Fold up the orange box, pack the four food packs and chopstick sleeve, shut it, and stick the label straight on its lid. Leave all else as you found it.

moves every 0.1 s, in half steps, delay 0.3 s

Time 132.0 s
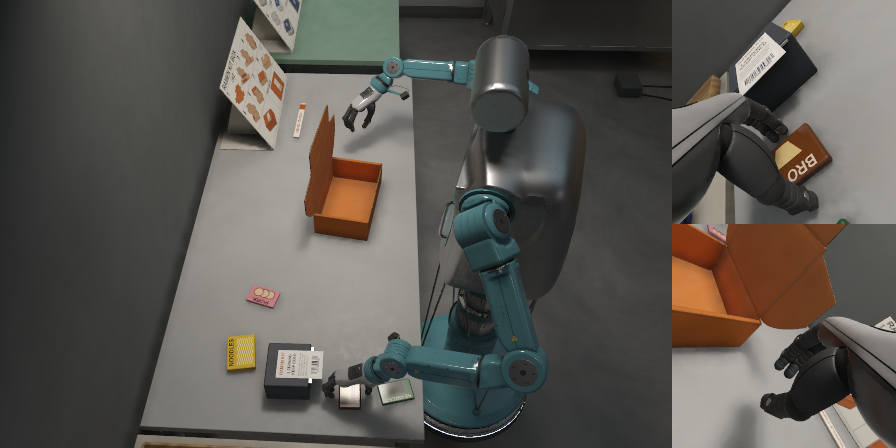C550 R510842647484598492413482454032t515524625i521571625m504571625e604791643 L500870425498600500600502499075t515499625i521408626m504409625e592802405

Li500504500m500505500
Lt501495500i500504500m500505500
Lt501495500i500504500m500505500
Lt501494500i500504500m500505500
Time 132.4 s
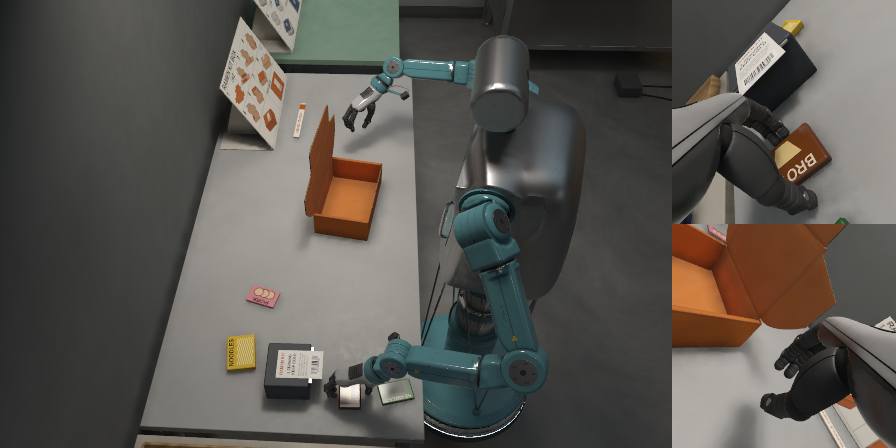C550 R510842647484598492413482454032t515524625i521571625m504571625e604791643 L501870425499600500600501499068t514498624i521414626m504416625e592802405

Lt500494500i500505500m500505500
Lt500494500i500505500m500505500
Lt500493500i500505500m500505500
Lt500498500i500506500m499500500
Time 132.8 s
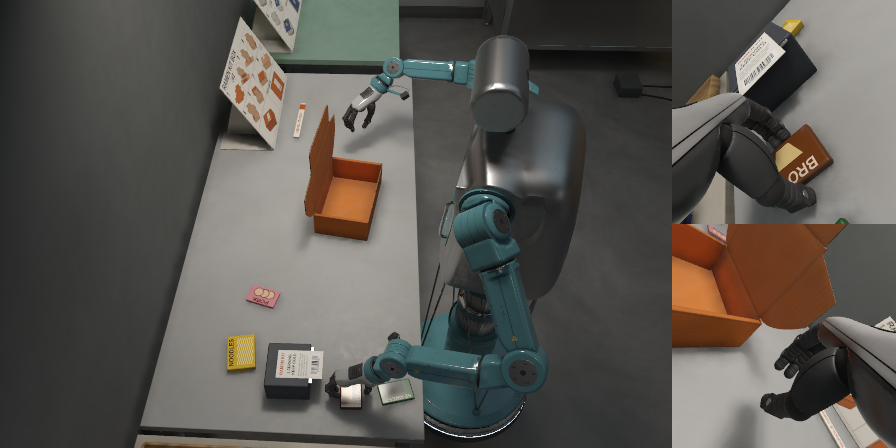C550 R510842647484598492413482454032t515524625i521571625m504571625e604791643 L501870425499600500600501499060t515495624i521418626m504421625e592802404

Li500506500m500499500
Lt500498501i500501500m500501500
Lt501492500i500503499m500503499
Lt501486500i500506499m500504499
Lt501483499i500509498m500505499
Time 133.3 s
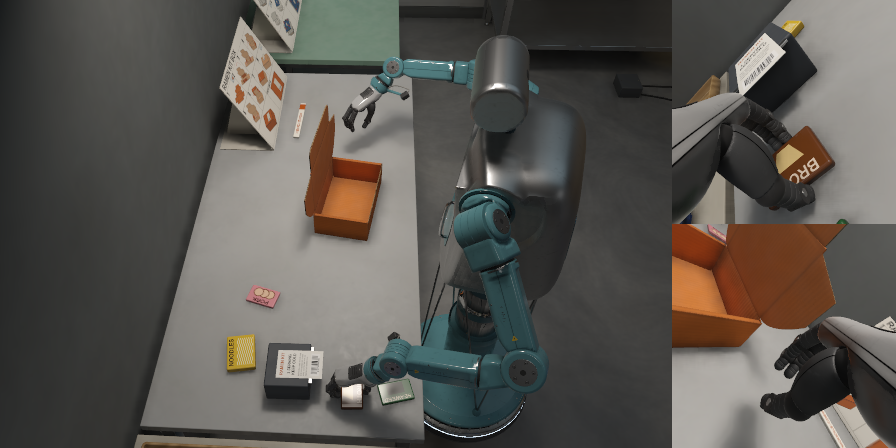C550 R510842647484598492413482454032t515524625i521571625m504571625e604791643 L500870425498600500600502499054t515494624i521425626m504424625e592802405

L500490500
L500472500
L500450500m500505499
L500438500
L500442500
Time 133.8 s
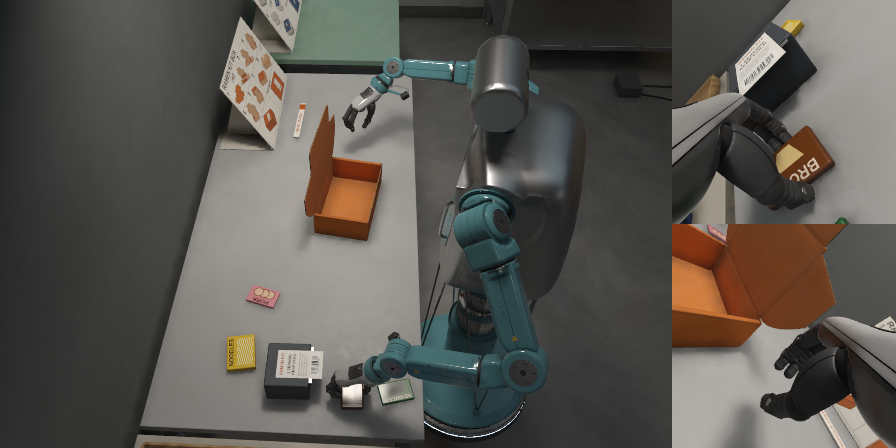C550 R510842647484598492413482454032t515524625i521571625m504571625e604791643 L501869425499600500600501499051t515492624i521426625m504425625e593801404

L500454500
L500474500
L498490499
L500498500
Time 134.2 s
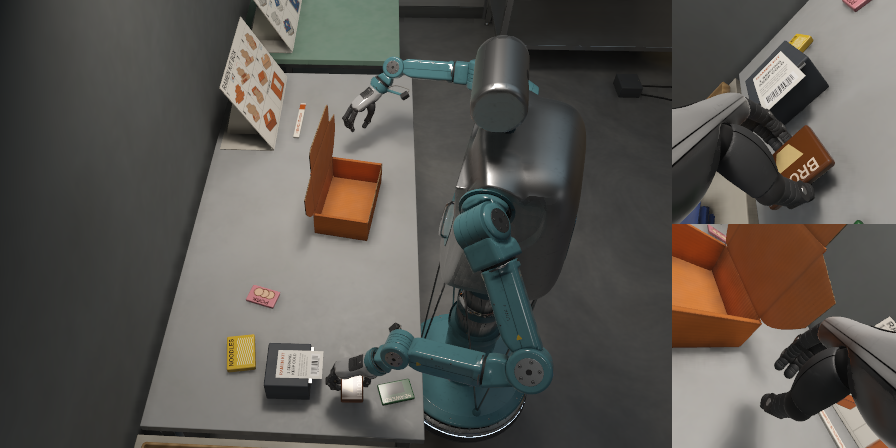C550 R510842647484598492413482454032t515524625i521571625m504571625e604791643 L501858425498600500600502499051t515491624i521425625m504425625e594797401

hold
hold
hold
L499466502
L498436511500502500500
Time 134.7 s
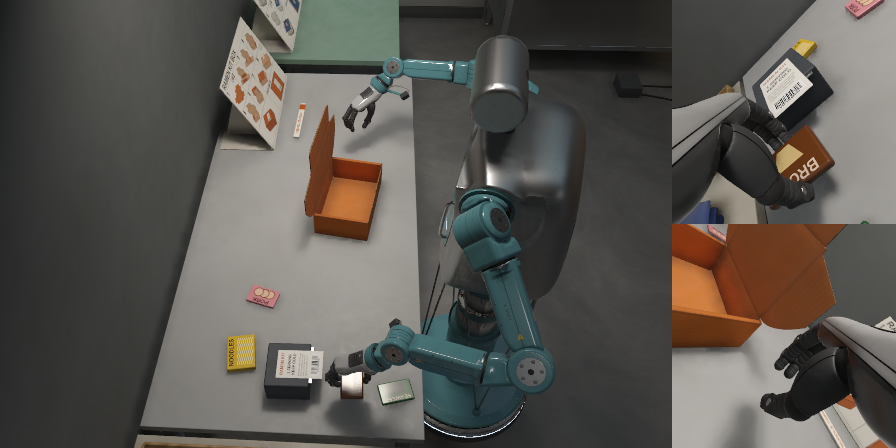C550 R510842647484598492413482454032t515524625i521571625m504571625e604791643 L500854425498600500600502499051t515491624i521425625m504425625e594795401

L490440546498504499500e472490484
L481466581498504499500e447518494
L474484602500504500500e428536504
L474494610502504501500
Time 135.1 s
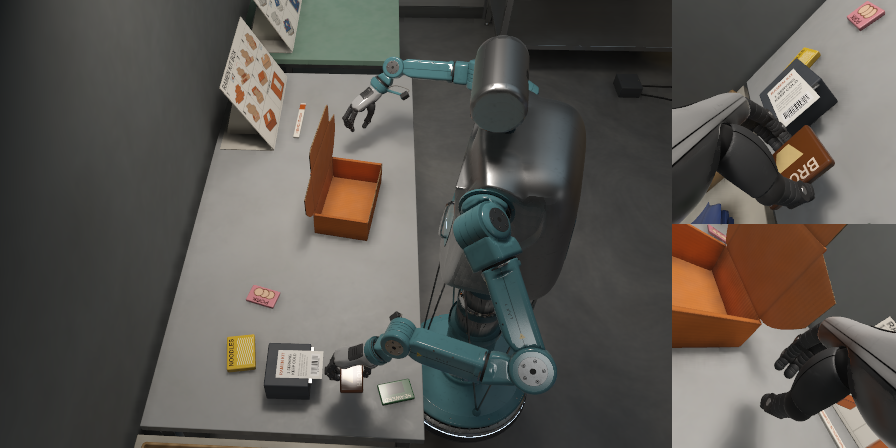C550 R510842647484598492413482454032t515524625i521571625m504571625e604791643 L500846427498600500600502498051t515491624i521426625m504425625e593793399

L474498610500506500500
L474500610500506500500
L474500610
L476500611503504499500
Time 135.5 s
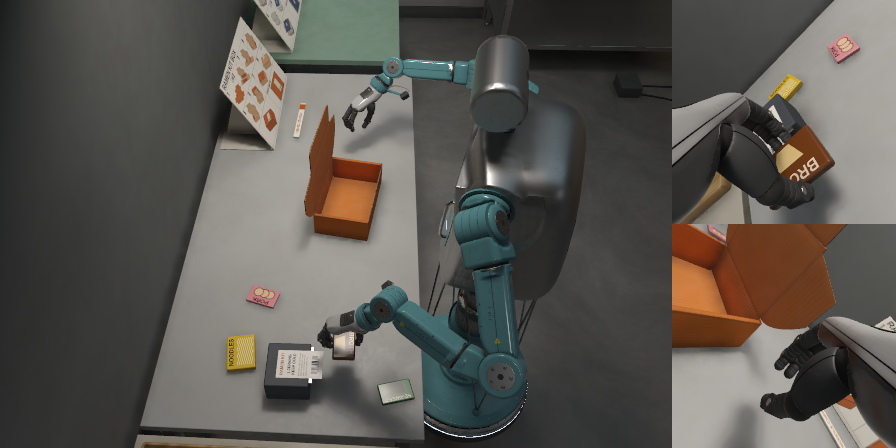C550 R510842647484598492413483454032t515524625i521571625m504571625e604791643 L495843448498600500600502495051t515491624i521426625m504425625e580799400

L476498611502506501500
L478498612502506501500
L481498614500506500500
L488498614
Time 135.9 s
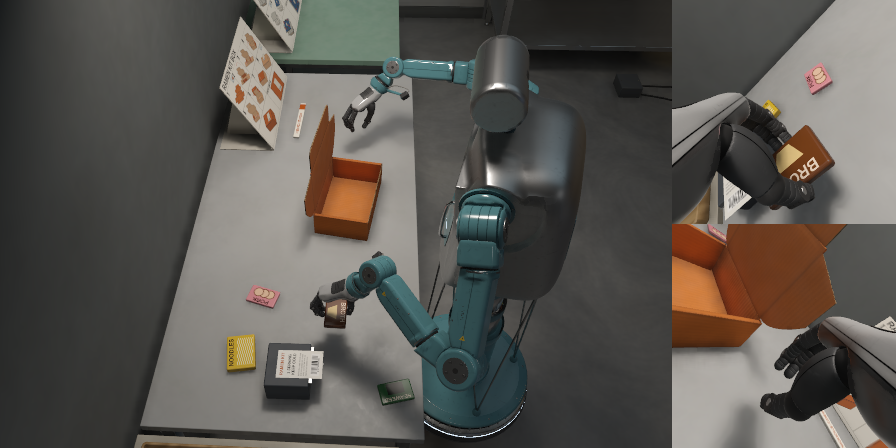C550 R510842647485598492413483454032t515524625i521571625m504571625e604791643 L490844471499600500600501492051t515491624i521426625m504425625e561811410

L498498613502504501500
L506500611502504501500
L513500613501506498500
L515498612
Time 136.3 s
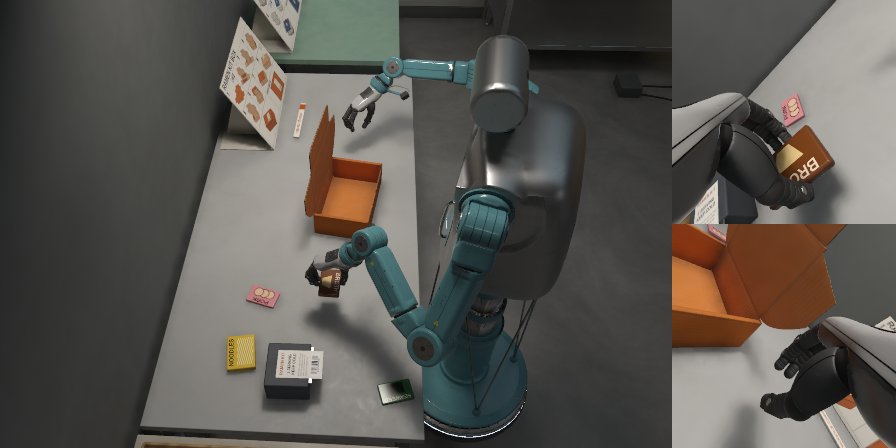C550 R510842647485598492413483454032t515524625i521571625m504571625e604791643 L487843494498600499599502489051t515491624i521426625m504425625e548822431

L515498612502504501500e479506591
L516500611502506501500
L516500611
L518500612500504500500
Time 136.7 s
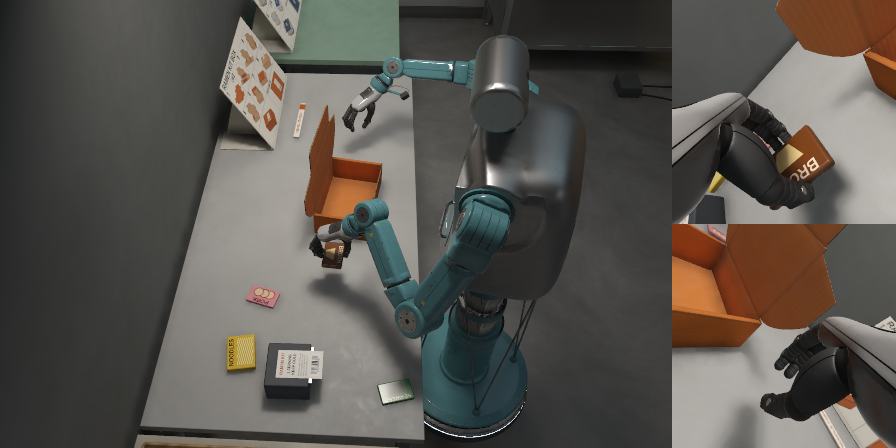C550 R510842647484598492413483454032t515524625i521571625m504571625e604791643 L490843518499600500599501486051t515491624i521426625m504425625e543826452

L518500612500504500500
L518498612502506501500e483474582
L516498611502506501500e463460572
L516502608e454450568
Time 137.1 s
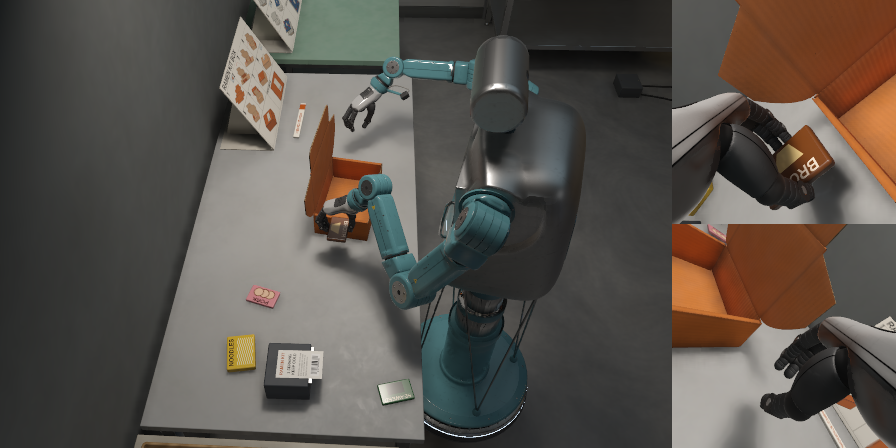C550 R510842647484598492413483454032t515524625i521571625m504571625e604791643 L493843541499600499599501483051t515491624i521426625m504425625e540825471

L514516600503504499500e458448561
L514532585503504499500e467452550
L508558550e472466525
L502580518e476480501
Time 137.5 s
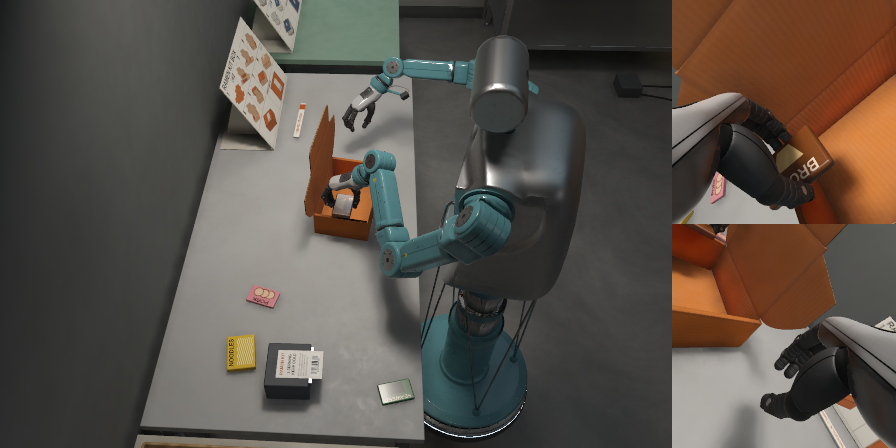C550 R510842647484598492413483454032t515524625i521571625m504571625e604791643 L497844564498600499598502480051t515491624i521426625m504425625e534817488

L498588499e481490492
L499578497e488492497
L499562497e490492501
L499542497t499485499e493492503
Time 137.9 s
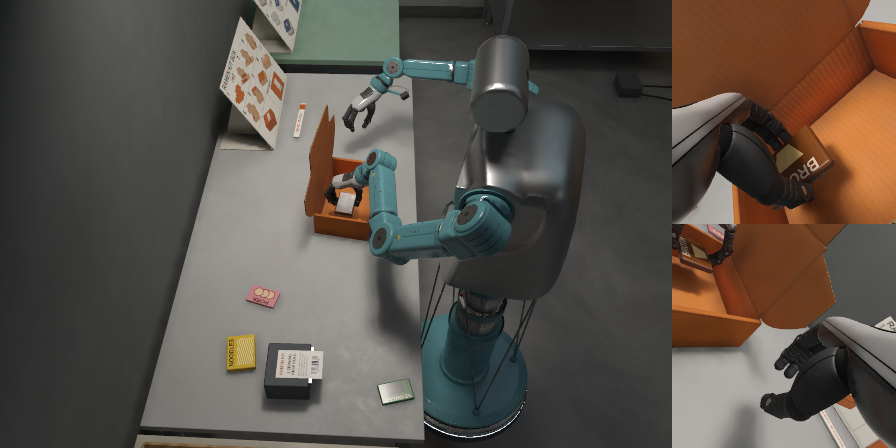C550 R510842647484598492413482454032t515524625i521571625m504571625e604791643 L498857574498600500598502478051t515491624i521426625m504425625e529810495

L499524497e496494502
Le497498501
hold
hold
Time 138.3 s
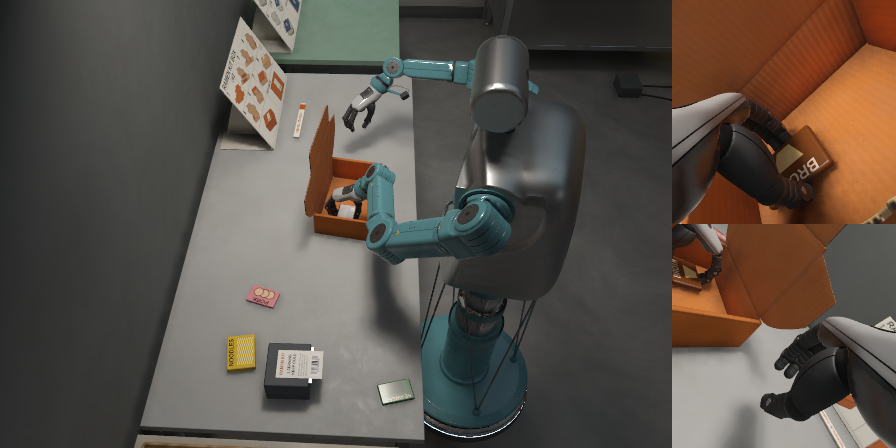C550 R510842647484598492413482454032t515524625i521571625m504571625e604791643 L498869573498600500598502479051t514491624i521426625m504425625e527808495

hold
Lt501492500i500504500m500503500
Lt499500500i500501500m500501500
Lt500501500i500499500m500499500
Lt500502500i500499500m500498500
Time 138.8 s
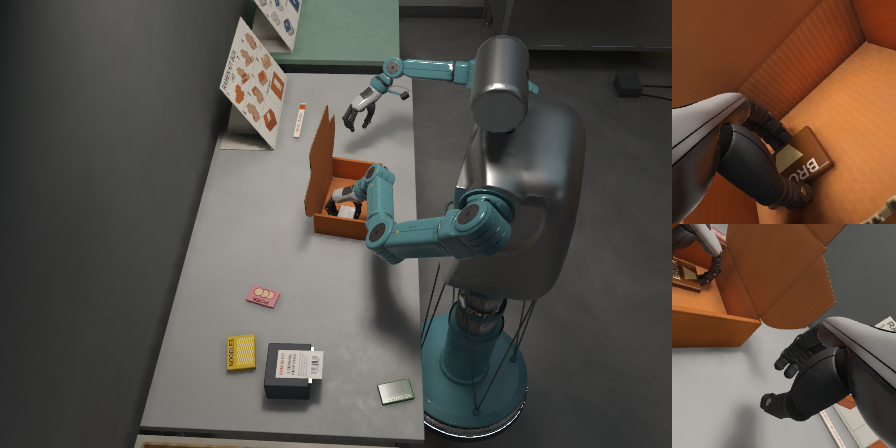C550 R510842647484598492413482454032t515524625i521571625m504571625e604791643 L498869573498600501598502478051t514491624i521426625m504425625e526808495

Lt500502500i500498500m500498500
Lt500503500i500497500m500497500
Lt500508500i500488500m500488500
Lt501515500i500483500m500483500
Lt502518498i500483500m500483500
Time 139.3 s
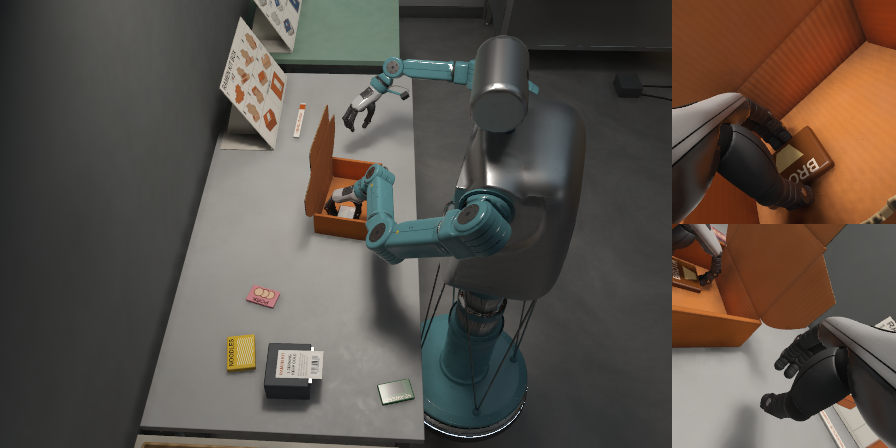C550 R510842647484598492413482454032t515524625i521571625m504571625e604791643 L498869573498600501598502479055t514493624i521423626m504423626e526808495

Lt501511498m500490499
Lt501503499m500494499
Lt500496501
L500486500t500494501m500499500e490490501
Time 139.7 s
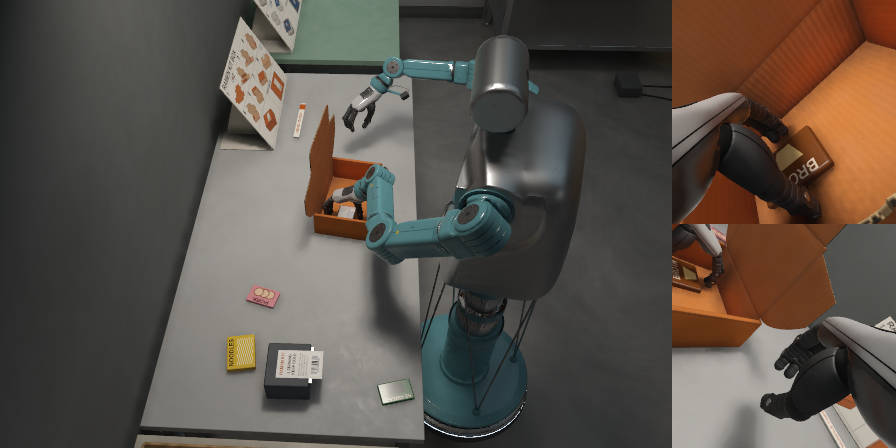C550 R510842647484598492413482454032t515524625i521571625m504571625e604791643 L498869573498600501598502478086t515508624i521406626m504407626e526808495

L500462500t500494501e475478498
L499434502e461464498
L499412502e456454498
L499404490e463464488
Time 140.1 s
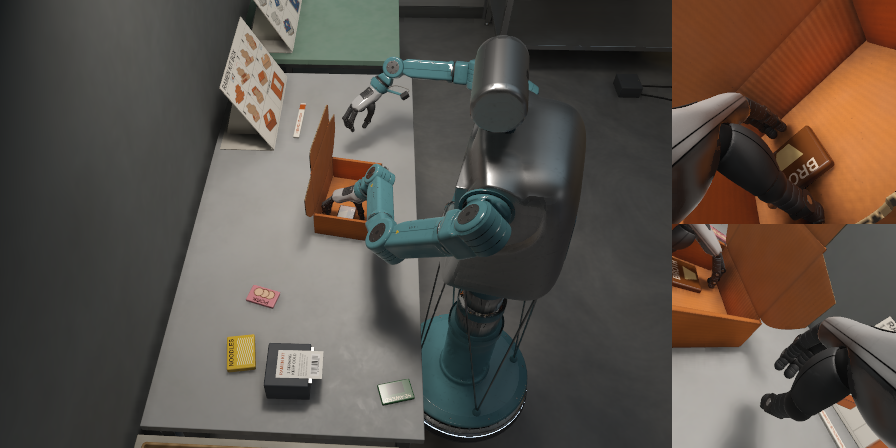C550 R510842647484598492413482454032t515524625i521571625m504571625e604791643 L498868573498600501598502478091t515508624i521402626m504401625e526807495

L498410470498502499500e466478471
L495436442
L491470415498502499500
L488494397500502500500
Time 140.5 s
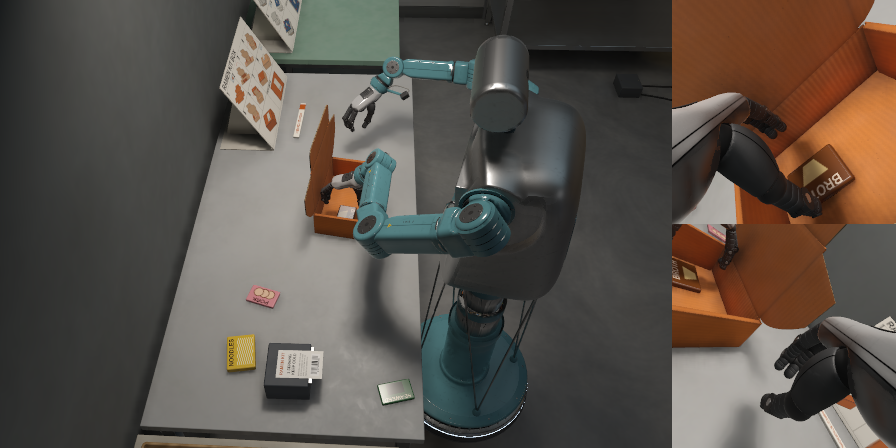C550 R510842647484598492413482454032t515524625i521571625m504571625e604791643 L498852573498600501598502478088t515505624i521402626m504401625e517799493

L490502391500504500500e477506392
L490502391e481498390
L486500393498502499500e490492391
L475500395498504499500e497486391
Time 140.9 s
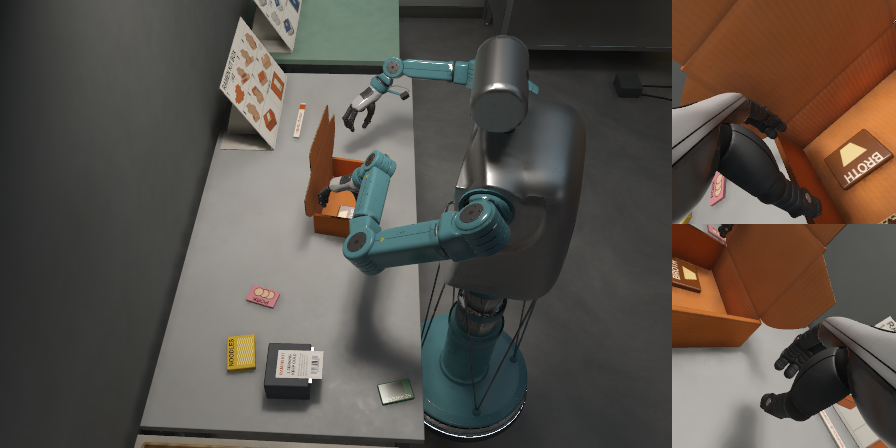C550 R510842647484598492413482454032t515524625i521571625m504571625e604791643 L496843557498600501597502477088t515505624i521402626m504401625e511800478

L460502400e500478393
L443502411498504499500e502472406
L425500425e502468423
L413500439500504500500e500466441
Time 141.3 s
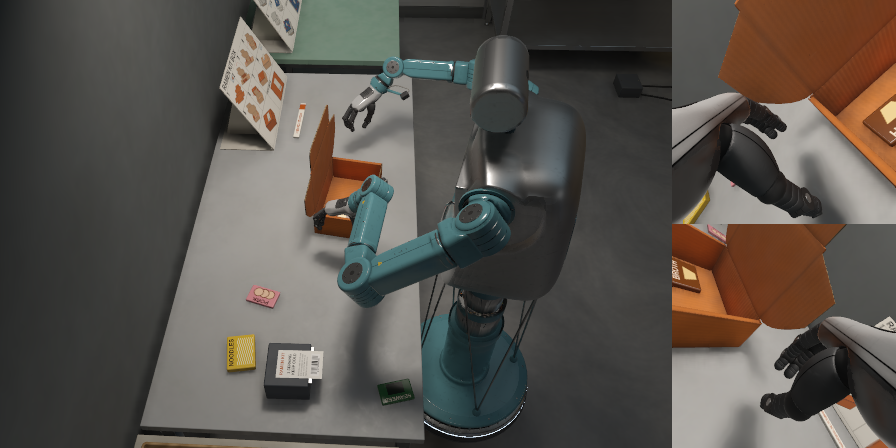C550 R510842647484598492413482454032t515524625i521571625m504571625e604791643 L493843534498600501597502474088t515505624i521402626m504401625e509798454

L405500448
L403500451500502500500
L403500451500502500500
L403500451500504500500
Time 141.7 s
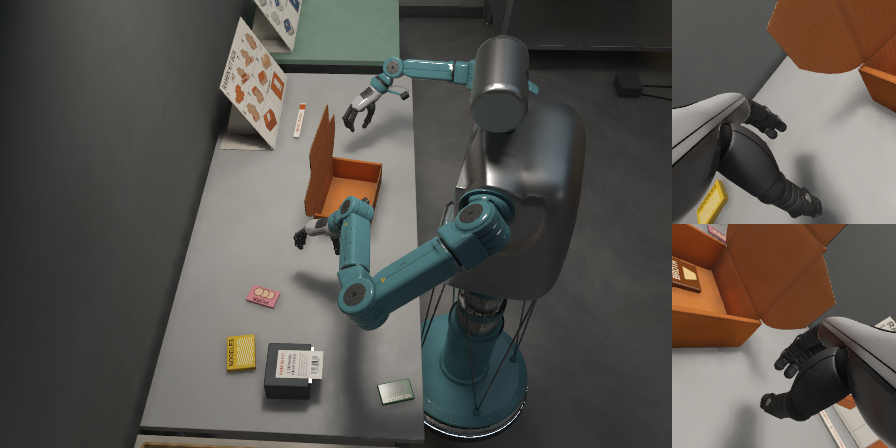C550 R510842647484598492413482454032t515524625i521571625m504571625e604791643 L478843518498600500596502472088t515505624i521402626m504401625e509792437

L402498453
L404504452500502500500
L408512455502504501500
L430530464
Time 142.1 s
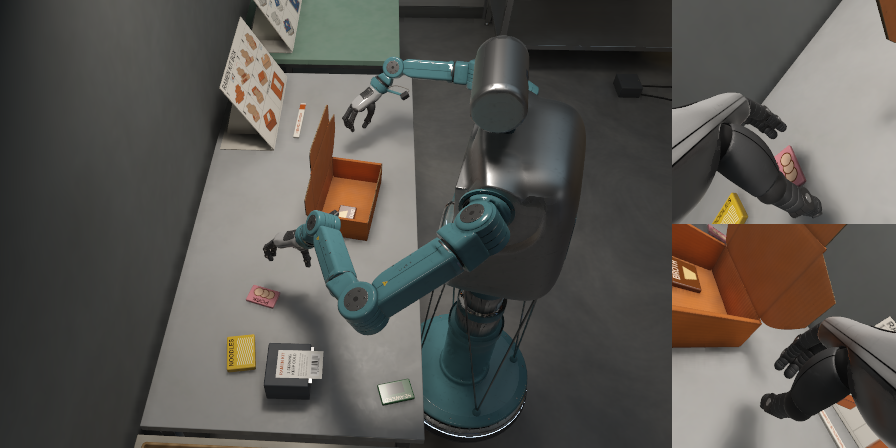C550 R510842647484598492413482454032t515524625i521571625m504571625e604791643 L458843508499600500595501469088t515505624i521402626m504401625e508787432

L464548482499502502500e496508517
L491548496499502502500
L499526502
hold
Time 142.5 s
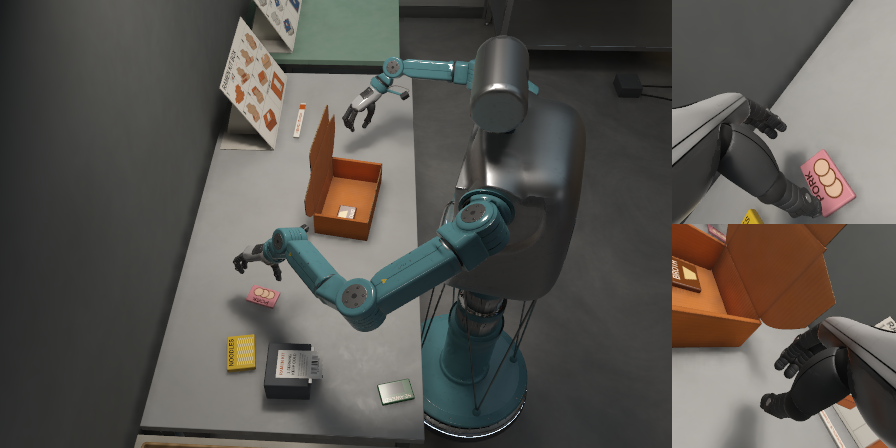C550 R510842647484598492413482454032t515524625i521571625m504571625e604791643 L439846499499600501594501467088t515505624i521402626m504401625e507785433

hold
hold
hold
hold
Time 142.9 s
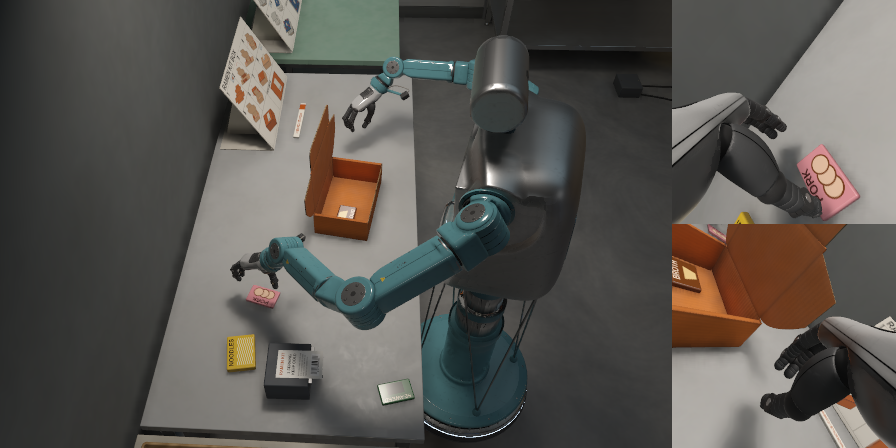C550 R510842647484598492413482454032t515524625i521571625m504571625e604791643 L438852498498600500594502466088t515505624i521402626m504401625e507787435

hold
L502500501
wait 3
L503524499t500506499i500494499m500495500
L506550502500498500500t500508499i500492499m500492500
L508564503
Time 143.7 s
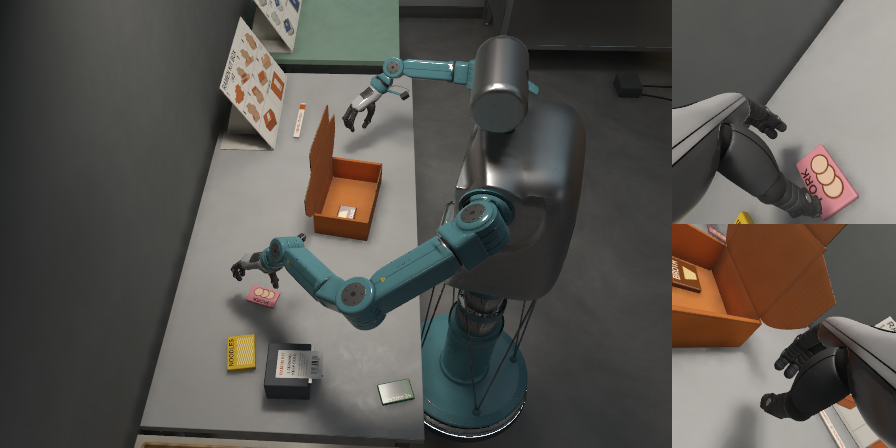C550 R510842647484598492413482454032t515524625i521571625m504571625e604791643 L438852499498600500594502466088t515505624i521402626m504401625e507787435

L507562504500498500500m500497500
L503554502
L502542501
L500524500
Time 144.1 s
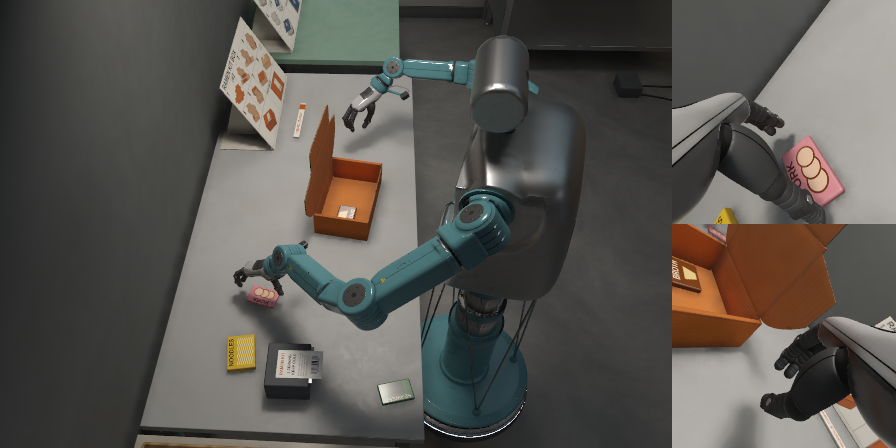C550 R510842647484598492413482454032t515524625i521571625m504571625e604791643 L439862499498600500594502467096t515512623i521396625m504394625e508791437

hold
hold
hold
L500500500t500490502i500504501m500505500
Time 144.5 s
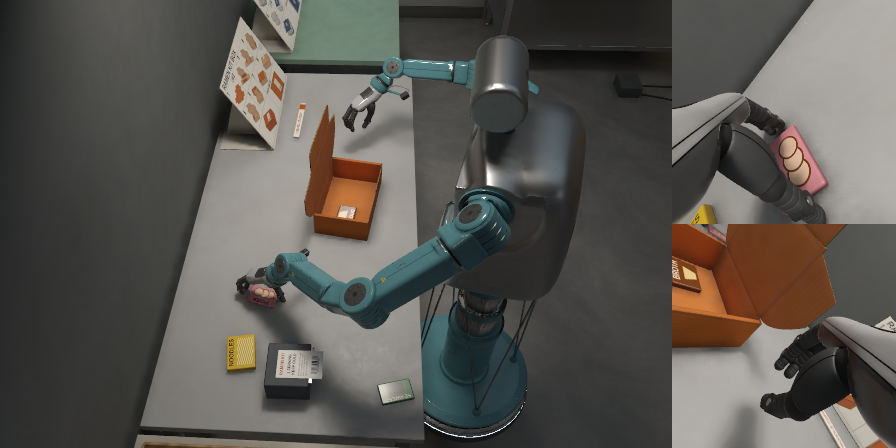C550 R510842647484598492413482454032t515524625i521571625m504571625e604791643 L440870499498600500595502468096t515512623i521396625m504394625e509795441

hold
Li500503500m500505500
Lt500496500i500499499m500505500
Lt500501500i500493498m500505500
Lm500505500
Lm500505500
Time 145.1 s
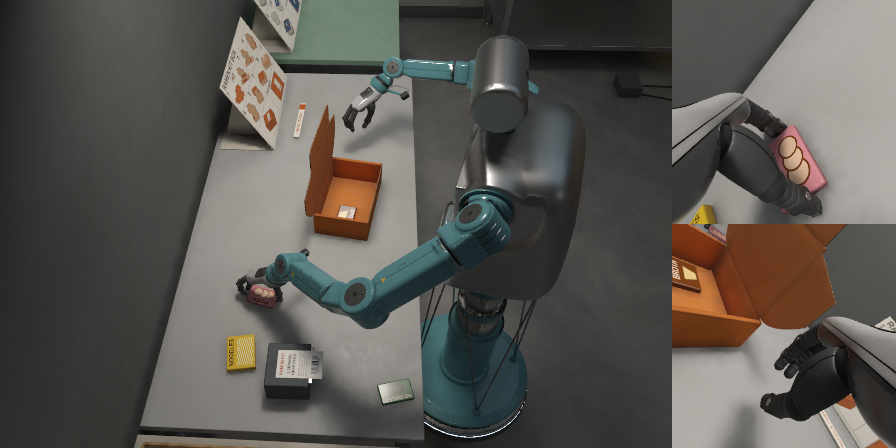C550 R510842647484598492413482454032t515524625i521571625m504571625e604791643 L440870499498600500595502468088t516504625i521403627m504398625e509795441

Lm500505500
Lt500501500m500505500
Lt499500500m501500500
Lt500493501i500502501m500501500
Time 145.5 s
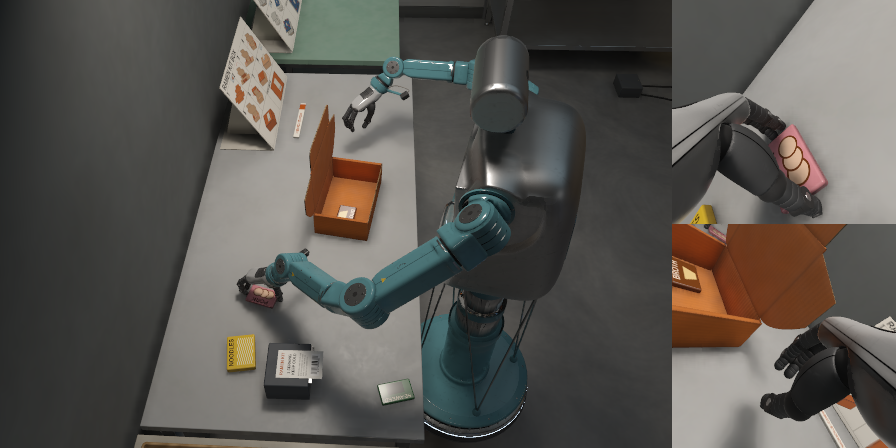C550 R510842647484598492413482454032t515524625i521571625m504571625e604791643 L440870499498600500595502468088t516505625i521398626m504405625e509795441

Lt500487502i500505502m500502500
Lt500486502i500507502m500504500
Lt500489501m500505500
L500492500m500507500
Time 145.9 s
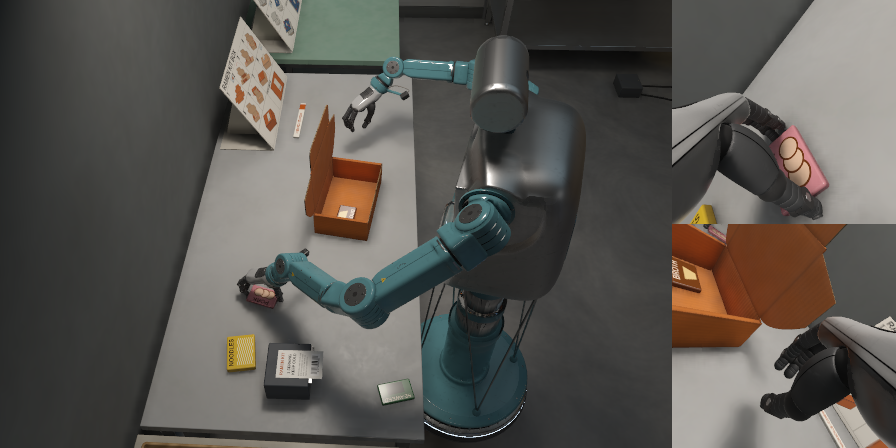C550 R510842647484598492413482454032t515524625i521571625m504571625e604791643 L440870499498600500595502468087t515505625i521398626m504406625e509795441

L500478500
L497458501
L498444499
L500440500e491470480
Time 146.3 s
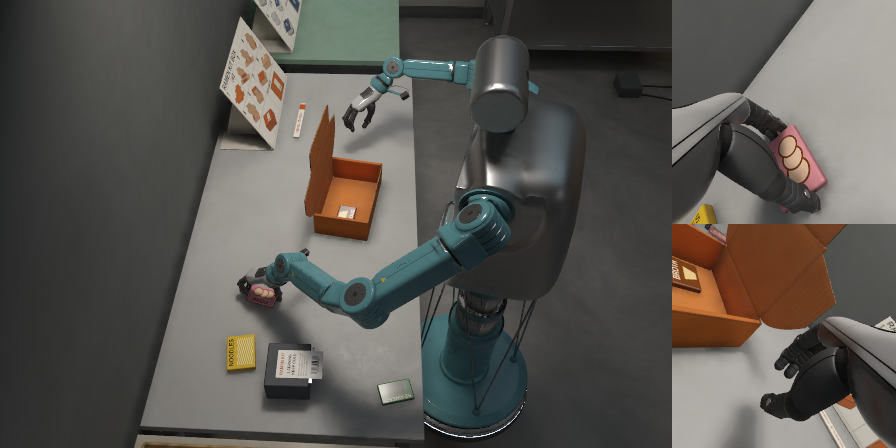C550 R510842647484598492413482454032t515524625i521571625m504571625e604791643 L440869499499600500595501468081t516501625i521403627m504405625e509795440

L500448500e492472483
L500466500e495482490
L500484500
hold
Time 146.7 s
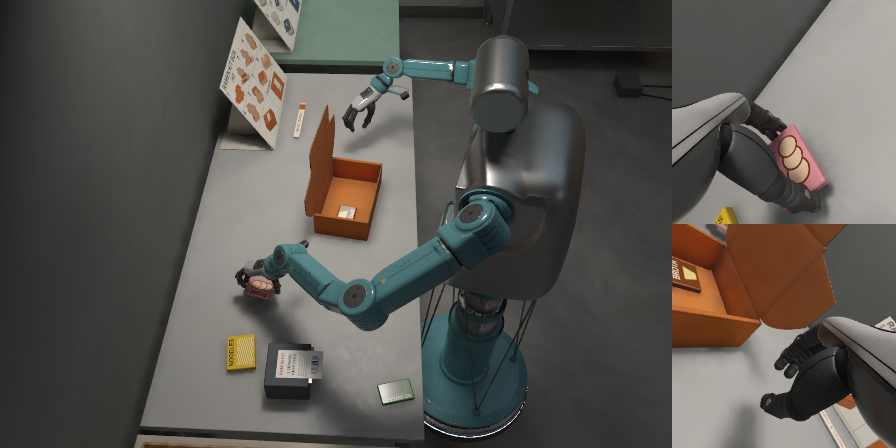C550 R510842647484598492413482454032t515524625i521571625m504571625e604791643 L440859499498600500595502468081t516501625i521403627m504405625e508791437

hold
hold
L502468501
L511438505
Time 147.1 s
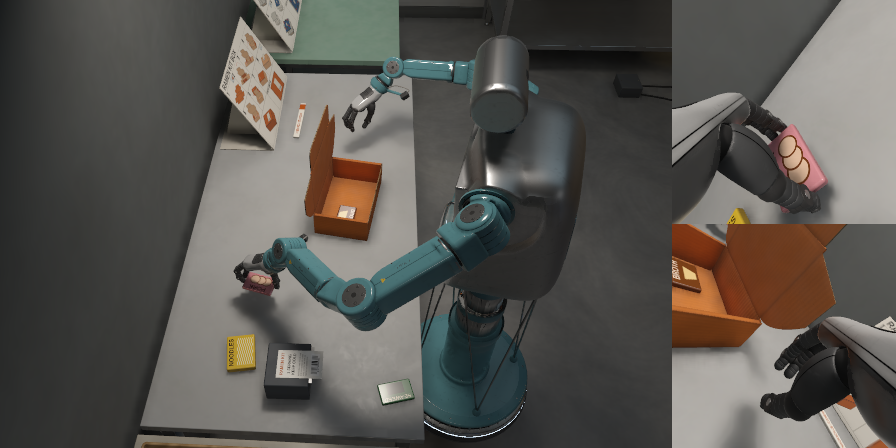C550 R510842647484598492413482454032t515524625i521571625m504571625e604791643 L440854499498600500595502468081t516501625i521403627m504405625e508788435

L540440519
L574464536
L592484545500498500500
L597496549e505512503
